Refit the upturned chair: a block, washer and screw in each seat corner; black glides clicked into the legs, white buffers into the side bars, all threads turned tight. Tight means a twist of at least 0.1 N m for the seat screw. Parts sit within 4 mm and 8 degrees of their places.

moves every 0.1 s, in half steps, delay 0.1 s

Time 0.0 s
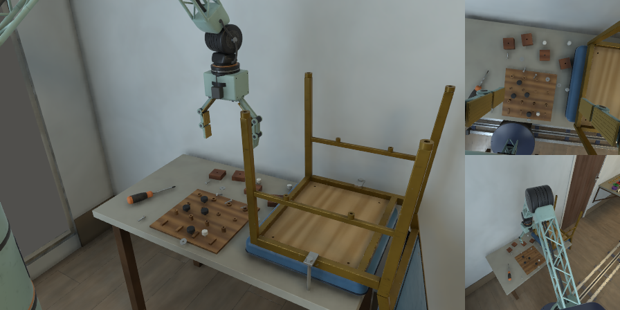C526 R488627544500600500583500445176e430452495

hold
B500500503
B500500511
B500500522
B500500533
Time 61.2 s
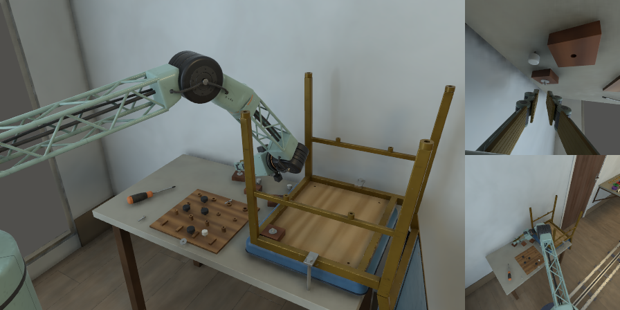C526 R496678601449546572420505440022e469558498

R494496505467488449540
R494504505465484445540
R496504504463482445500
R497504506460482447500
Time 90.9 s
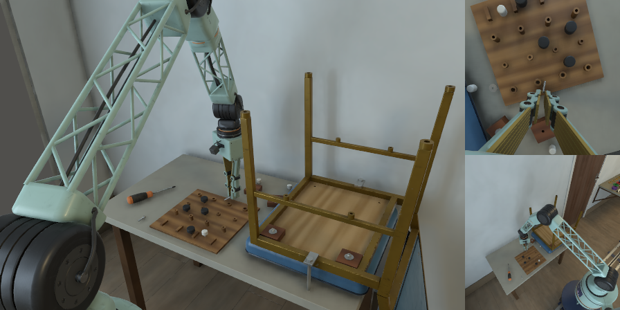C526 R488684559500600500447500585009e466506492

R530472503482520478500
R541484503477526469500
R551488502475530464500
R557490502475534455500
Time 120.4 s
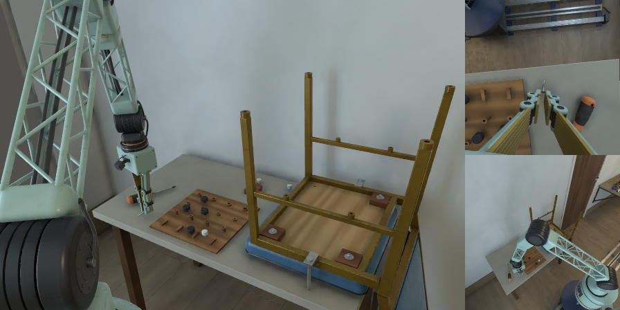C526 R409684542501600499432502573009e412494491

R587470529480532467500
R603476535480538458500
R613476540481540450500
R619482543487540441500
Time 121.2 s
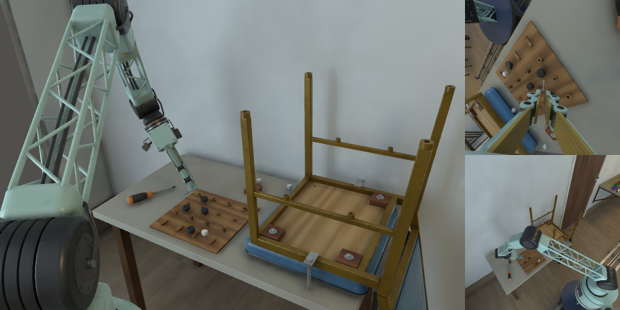C526 R452674557549581466493542591009e415519505

R607510543510518431500
R602510539513512434500
R596514536512508437500
R592514535514506438500
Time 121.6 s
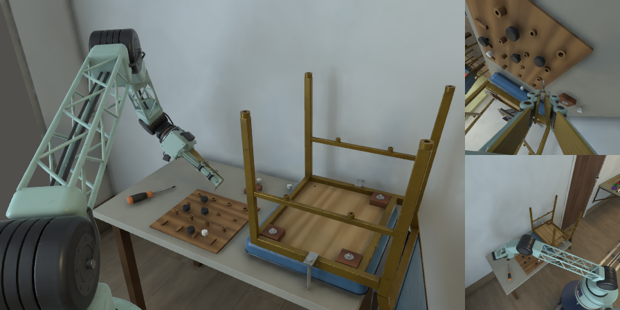C526 R475675566573555459527532591009e417547516

R586514535514502441500
R584514532514498444500
R575514528512496448500
R557512521510496458500
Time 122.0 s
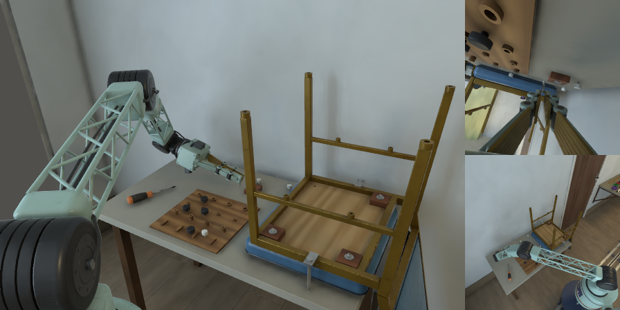C526 R494677574586528458541509591009e421576521

R535508514507494472500
R515504508502494485500
hold
R500502500500496497500
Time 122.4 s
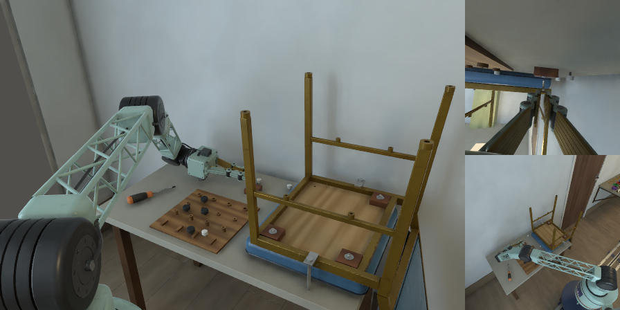C526 R503679577590512459542496591009e425593521

hold
hold
R500502500501498499500
R500506500503498497500
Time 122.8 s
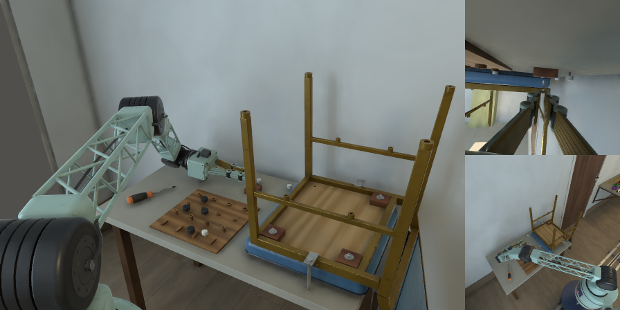C526 R503679577591511461540496591009e424592521

R500510500504500499500
R500510500
R500506500
R500506500
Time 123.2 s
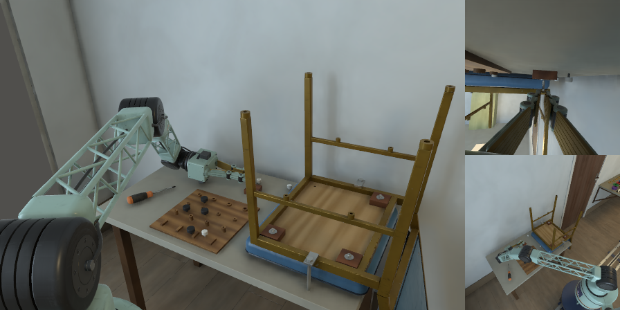C526 R503681577591511461540493591009e424593521

R500506500
R500506500
R500506500
R500508500
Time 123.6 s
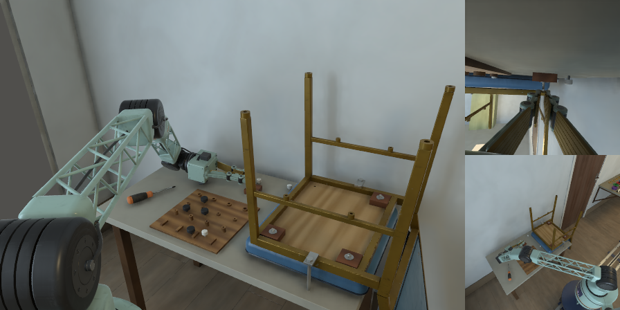C526 R503682577591511461540493591009e424595521

R500508500
R500508500
R500506500
hold
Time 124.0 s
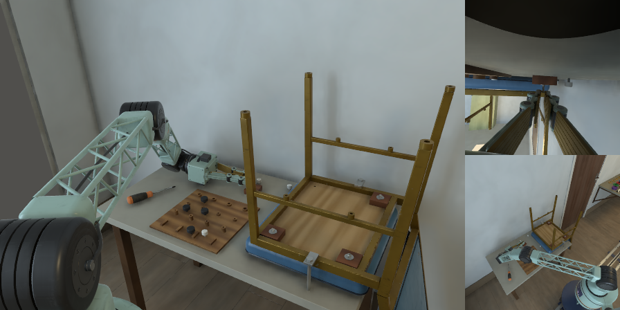C526 R503684577591511461540493591009e424596521

R500502500
hold
hold
R500500500500500500512
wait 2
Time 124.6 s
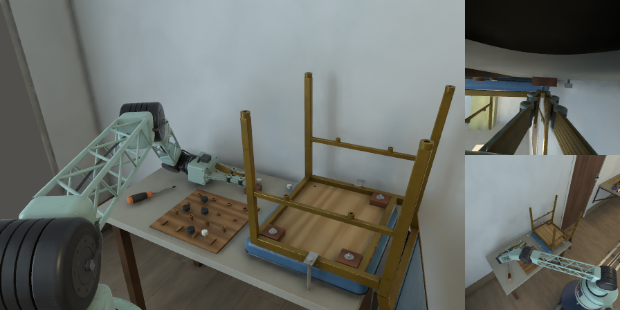C526 R503684577591511461540493592009e424597521

hold
hold
hold
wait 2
R500482500
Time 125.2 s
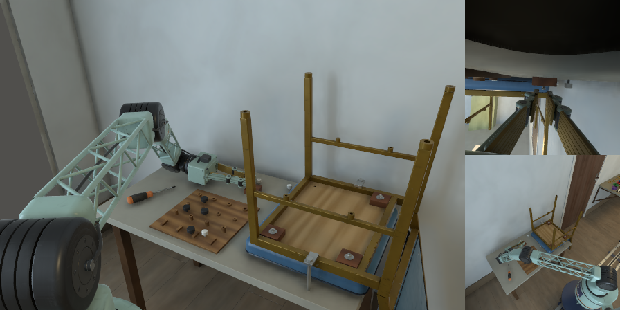C526 R503684577591511461540493592021e424597521

R501464499503502500540
R505454493518504508540
R508460488533508515540
R511470482546514523537
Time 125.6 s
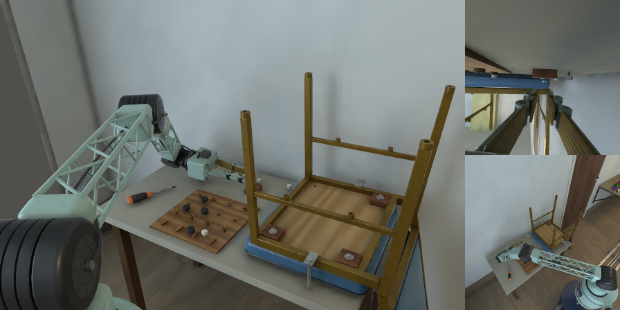C526 R503679577591515461540489591030e425587521

R512490481554520529500
R512494478558526533500
R508498482559530535500
R505502485558532536500
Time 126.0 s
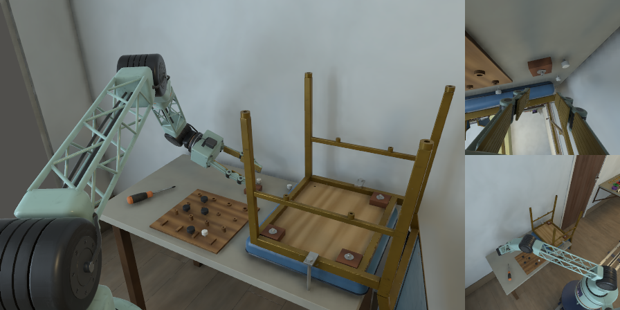C526 R506675572582544462554464576067e431557518

R499506490555534539500
R495506494554534540500
R492508500555536539500
R491508502554538538500
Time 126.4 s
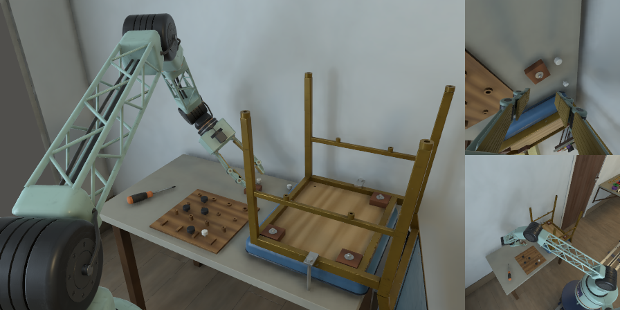C526 R506676570560575471578455544067e443532509

R497508506554540535500
R501506510552542533500
R502504511550542533500
R505502512548544534500
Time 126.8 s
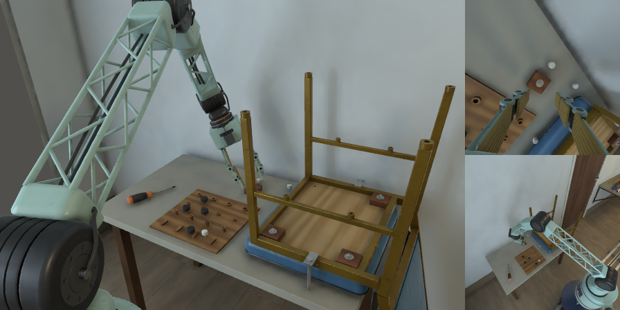C526 R505678571535593491593465501067e456514499

R507502513545544534500
R508500512538538530500
R507502510529530525500
R505500506518516516500
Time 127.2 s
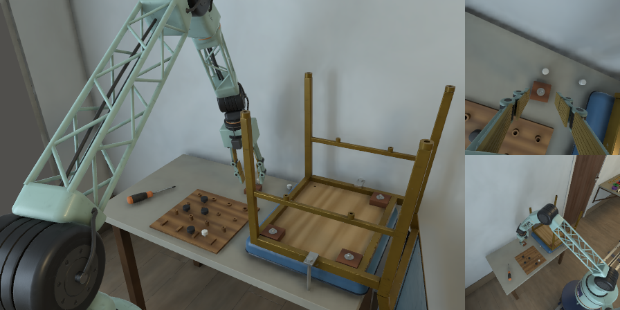C526 R506678574516598514593490464067e467505490

hold
hold
hold
hold
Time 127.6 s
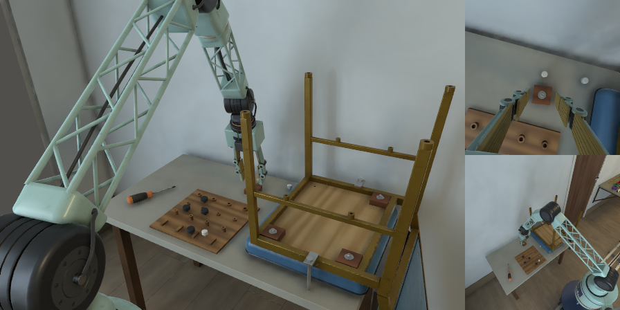C526 R506678574510597520590500457067e471504488

R500516500
R500534500
R500544500
R500538500
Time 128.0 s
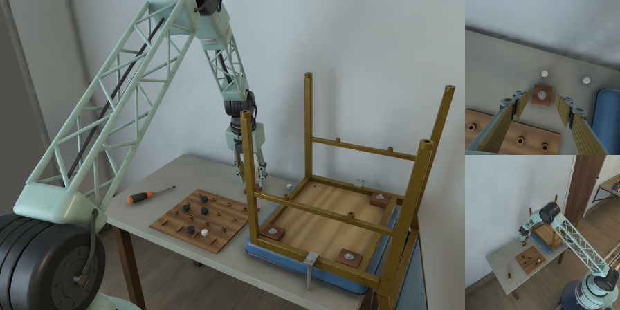C526 R506682574510597520590500457067e472506489

R500526500
R500518500
hold
hold
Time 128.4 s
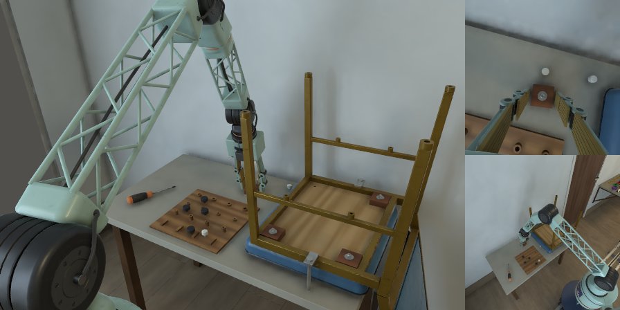C526 R506688574510597520590500457067e473511492

hold
hold
R500500500500500500481
hold
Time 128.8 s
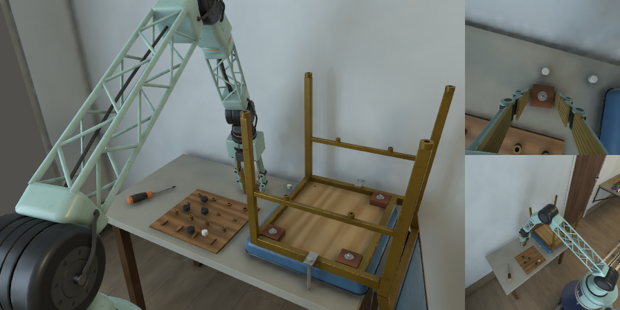C526 R506688574510597520590500457067e473511492

hold
hold
hold
hold
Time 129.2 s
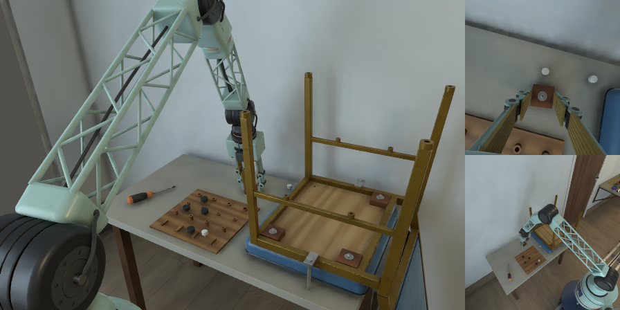C526 R506688574510597520590500457054e473511492

R500500500500500500492
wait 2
R500482500
R501462499
R510436488498504504500
R526424476495508507500
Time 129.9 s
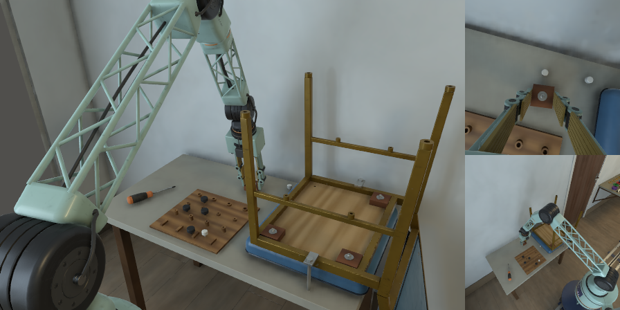C526 R507683574510597521590500456054e472508490

R550418457494516511500
R566426442491522514500
R575434434489524515500
R579434435488524514500
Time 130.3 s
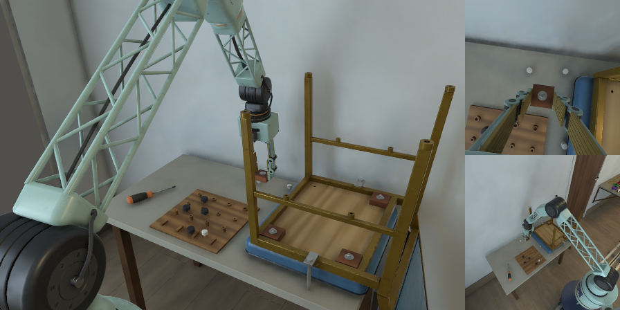C526 R518666564505599516583505445054e478496480

R588444436491518508500
R597456440494512503500
R605476446500504497500
R609492456503496492500
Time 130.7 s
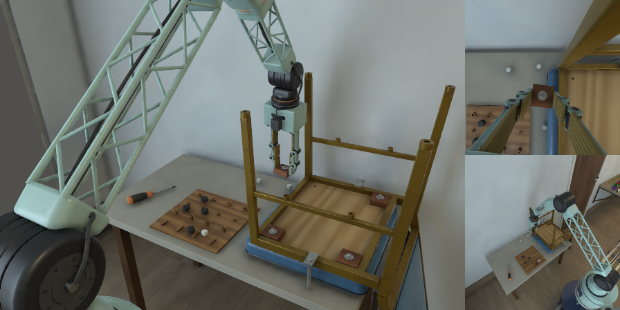C526 R538655550501599512576507435054e489490469

R609508468505488485500
R601518477508484479500
R576520485508486482500
R548514491506490486500
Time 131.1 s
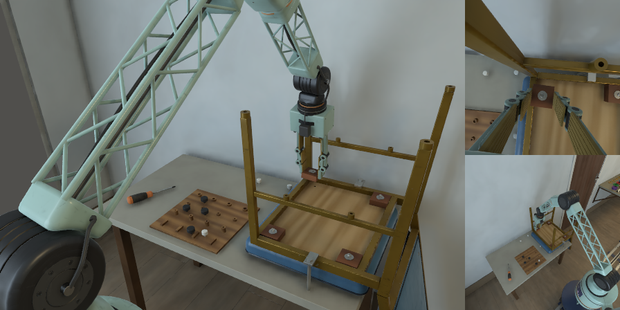C526 R560657544508598517582503443054e500491462

R523508495
R506504500500498494500
hold
hold
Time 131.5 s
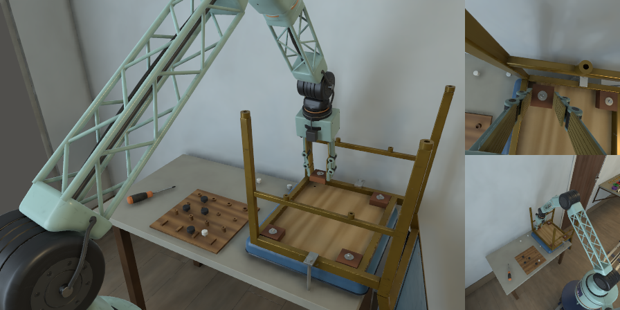C526 R564658543512597519584500446054e503492461

hold
hold
R500514506
R501530510503500500500
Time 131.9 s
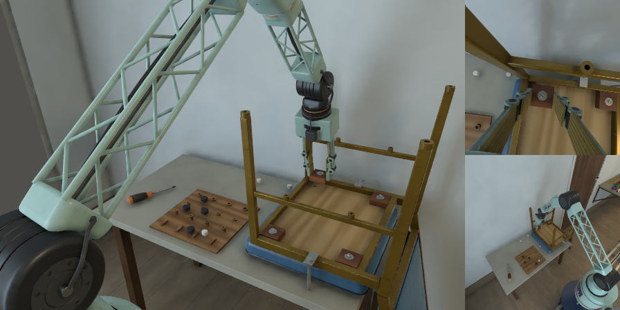C526 R564658543513597519584500446054e502492461

R502536511
R501528504
R500524500501500499500
R500522500
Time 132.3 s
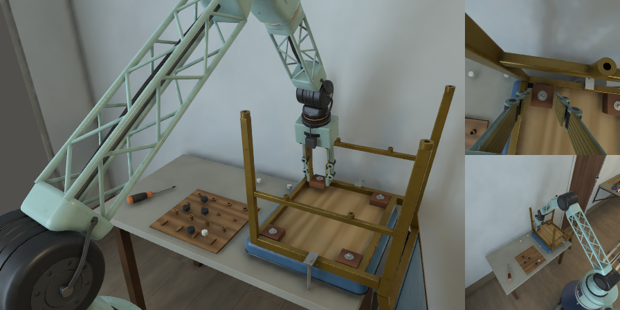C526 R565666545512597520584500446054e504496464

R500514500
R500508500
R501504501
hold
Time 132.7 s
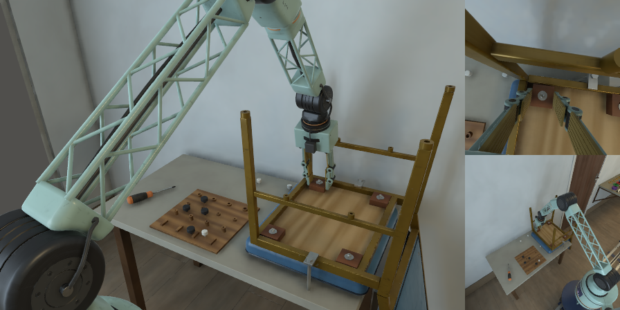C526 R565669545513597520584500446054e505498465

R503500503
R503500503
R503500503
hold
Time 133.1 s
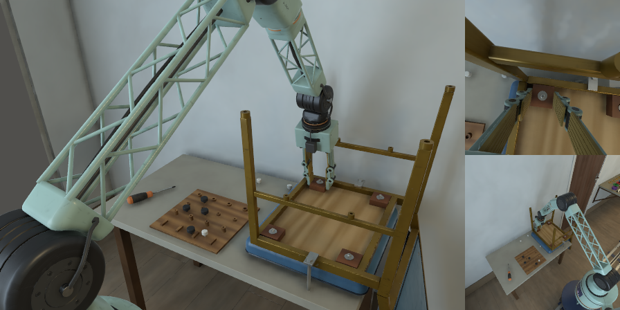C526 R565669545513597520584500446054e505499466

hold
R500500500501500499510
R500500500500500500507
R500500500500500500500
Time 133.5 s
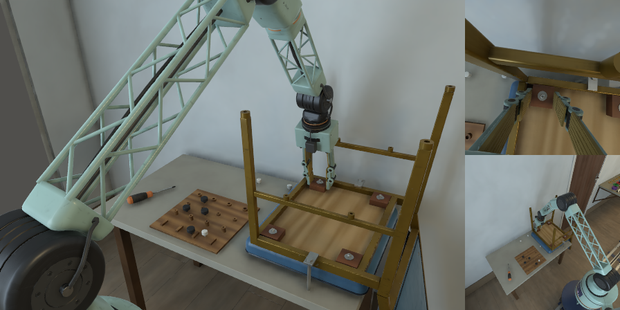C526 R565669545513597520584500446057e505499466

hold
hold
hold
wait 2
R501496499501498510500
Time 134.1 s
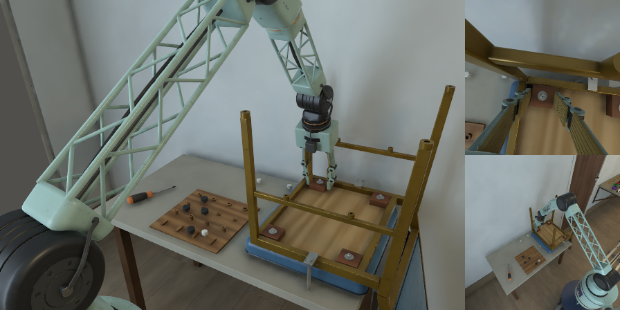C526 R565669545513597520584500446062e505499466

R504492496502496523500
R507490496505494528500
R504492499506494527500
R497494506505496517500
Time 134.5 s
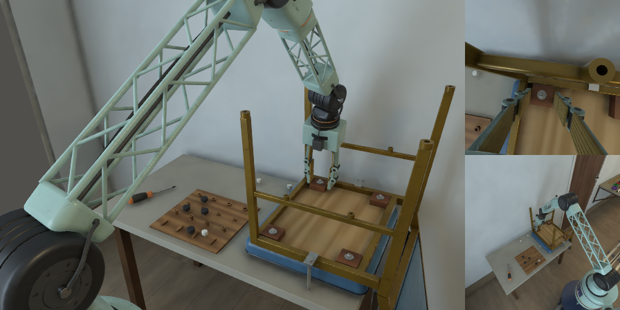C526 R566667544500598521585511448062e511501463

R490496509
R481498512
R483500511501500501500
R487500509
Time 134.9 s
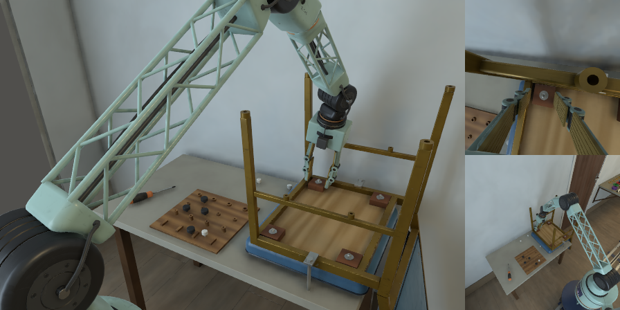C526 R564666546493597523584518450062e513503462

R491500505
R493500504
R494500503
hold
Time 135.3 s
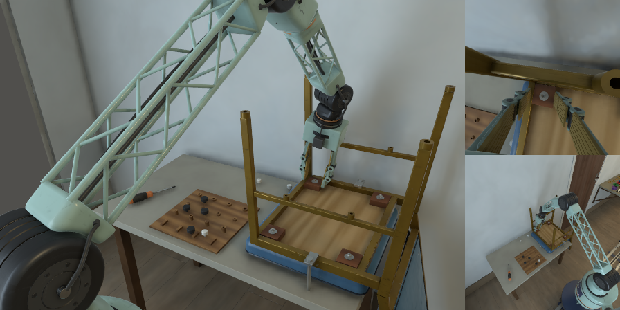C526 R561666548492597523584519450062e512503463

hold
R500486494
R501468486500500500486
R495450480499496499500
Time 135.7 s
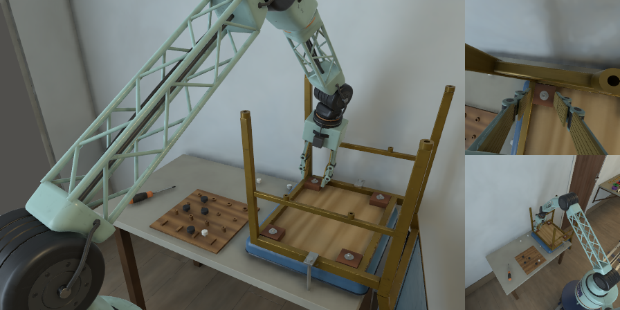C526 R561666547492597523584519450062e512502463

R481448482497490494500
R448468494496478487500
R418494505492466480500
R393510511488456473500
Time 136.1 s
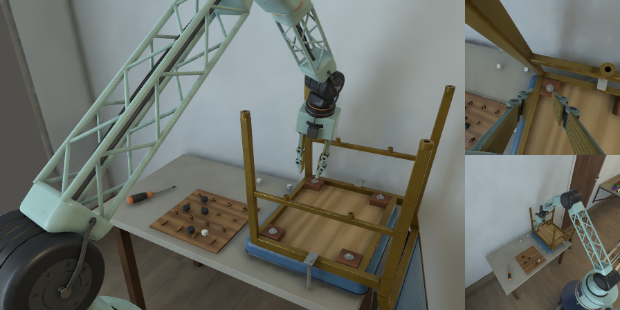C526 R556656544495597523589514457048e505492459

R382512514486450470500
R376508516483448470500
R376512516481450471500
R376512513480450472500
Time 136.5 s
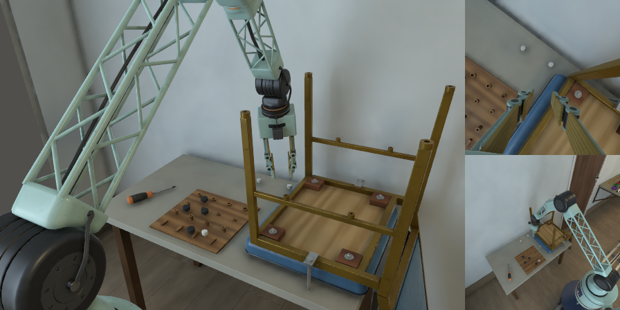C526 R528659547512598514599489496048e485485467

R376512513478448474500
R378514515478448474500
R381512515480450472500
R379514514481452471500
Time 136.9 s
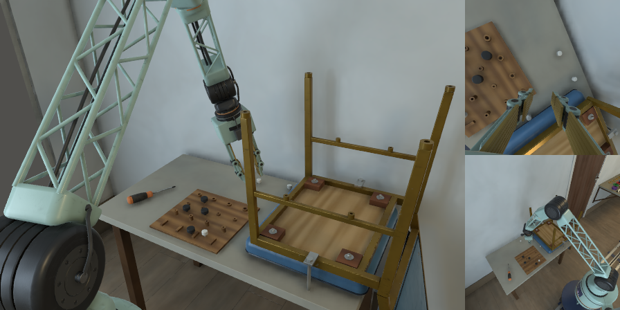C526 R501661550528596508588471536048e461484477

R379516516484452471500
R382514516486452470500
R386514515486454470500
R386516515486456467500
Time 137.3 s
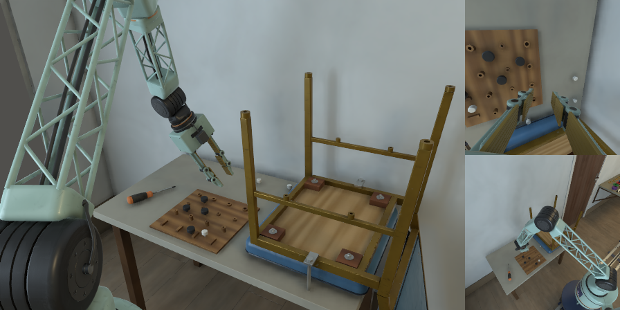C526 R478664553544589510565461565048e435487485

R386518515486456464500
R386516515489458461500
R390516517489460461500
R390518517489462459500
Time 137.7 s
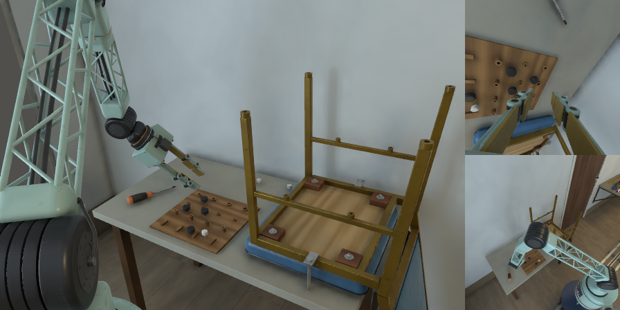C526 R450667557564574521523456587048e407495491

R389518515488464454500
R385518517488466451500
R382520519488466446500
R383520518488470443500
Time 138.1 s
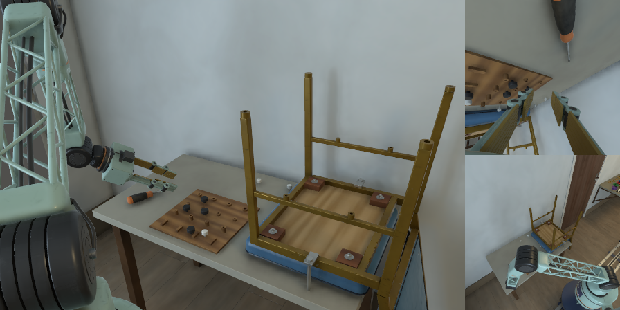C526 R426671561578553534484464592048e377512495

R385520517490472442500
R390520514491476440500
R396518514492482442500
R413518512494486449500
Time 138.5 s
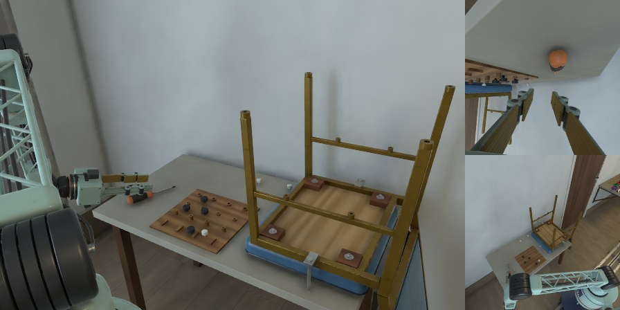C526 R400675564586521546456486589048e348540495

R442512508496490463500
R470508503498494477500
R491504502500496489500
hold
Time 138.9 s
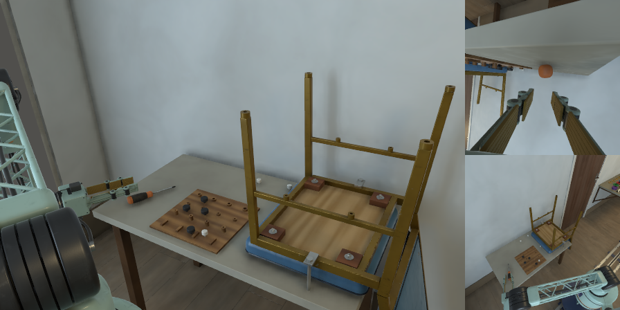C526 R388677566586503550450500586048e335561493

hold
hold
R501500499
hold
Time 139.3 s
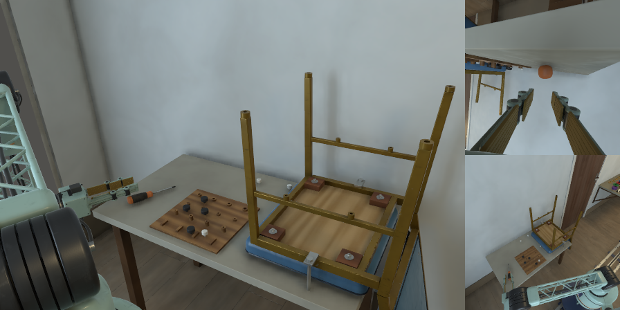C526 R388677566586502551449500586048e335563493

R501510499500498500500
R503524500500494500500
R504538499500492500500
R503546500500494500500
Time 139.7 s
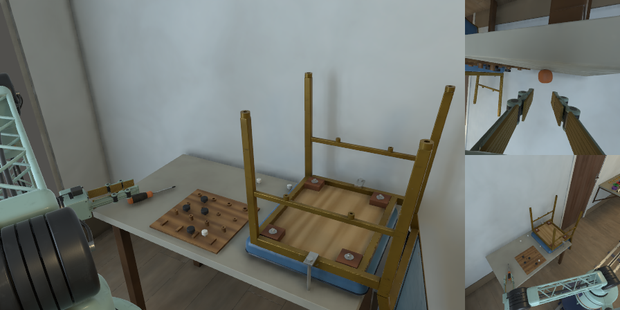C526 R389680566585502553447500585048e335564494

R503548500500496500500
R500544500
R500532500
R500520500
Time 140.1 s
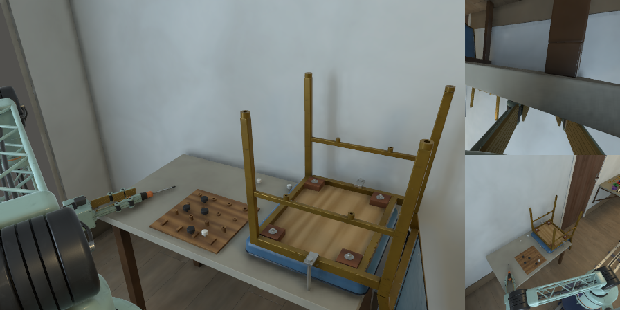C526 R389690566583501555445500583048e334574495

R500508500
hold
hold
hold
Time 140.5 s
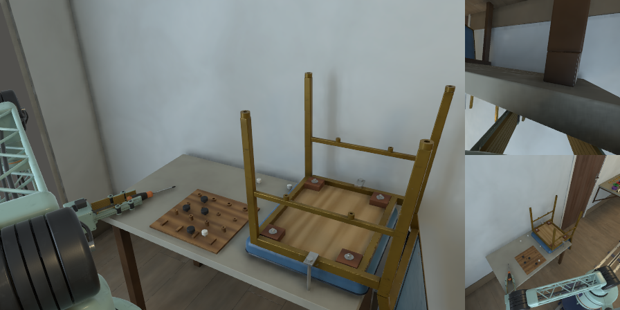C526 R389692566583501555445500583048e334576495

R500500500499500501460
R500500500499500501460
R500500500500500500460
hold
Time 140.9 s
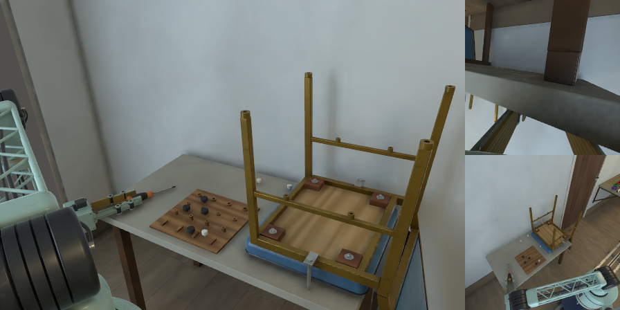C526 R389692566583502556444500583043e334575495

R500500500500500500463
hold
hold
hold
R500480500
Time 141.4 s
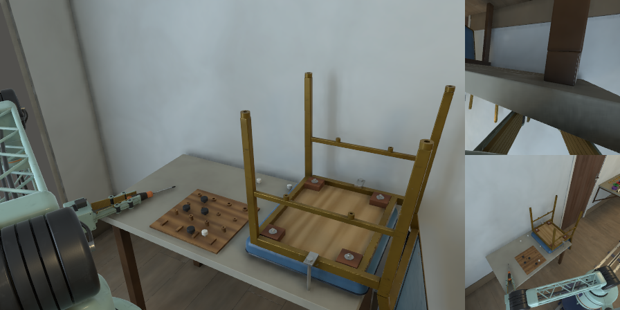C526 R389692566583502556444500583032e334575495

R503458500
R517436498497502508500
R531424498492502515500
R544424495488504522500
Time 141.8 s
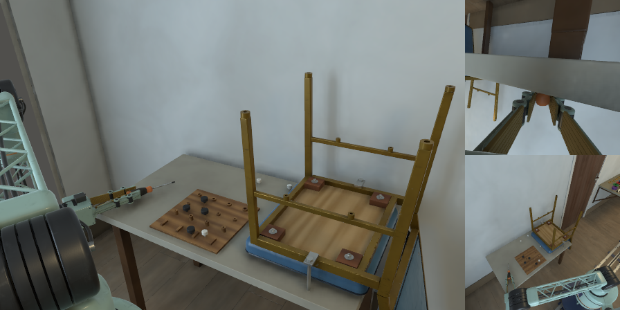C526 R390684566583504556444499583032e336566495

R551440494486506526500
R558448495485506528500
R560448497485506528500
R560446494483506529500
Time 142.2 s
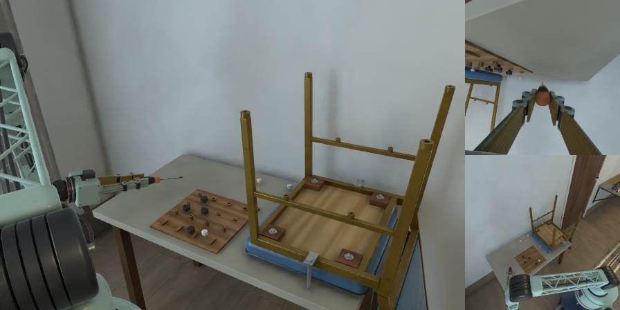C526 R401670565580524554445497583032e348535493

R560446494485506531500
R561446493483506532500
R563444494482504530500
R564442495482504530500
